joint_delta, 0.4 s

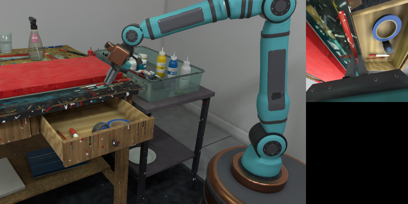R joints -5 7 105 5 43 -43, 788 85 185, 42 9 -90, -66 71 -23, 8. Camera 476 1204 621, 9 -91 -41, -99 -14 8

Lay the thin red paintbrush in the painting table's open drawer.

R403471550261445813492
